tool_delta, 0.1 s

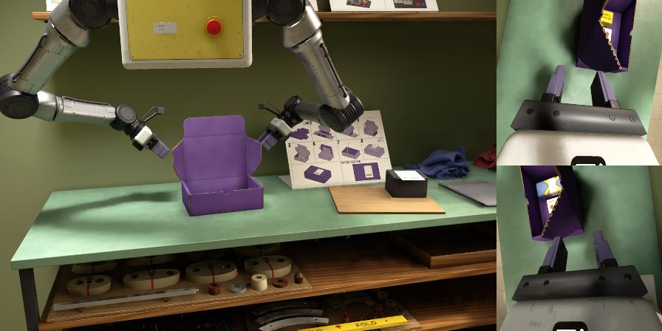R 52 347 1669, -70 70 -18, -22 2 97, 46. L -298 347 1578, 69 70 18, 27 -3 -96, 46. Base. Camera 534, 0 25 97, 100 1 0

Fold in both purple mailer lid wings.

R522500529502506498500 L523500528498506502500 B500500500
